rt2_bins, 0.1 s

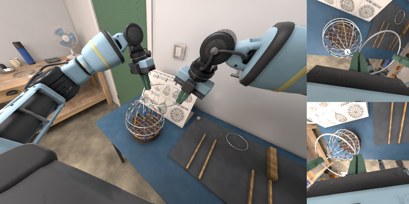R 494 23 328, 10 29 -95, -32 -90 -31, 3. L 547 180 328, -11 -30 -95, -32 -89 32, 3. Base. Head 18 40. Camera 163 26 583, 73 24 -64, 31 -95 0

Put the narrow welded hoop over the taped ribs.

0 130 146 125 128 127 125 255 132 145 125 127 128 125 254 128 128 128 128 128
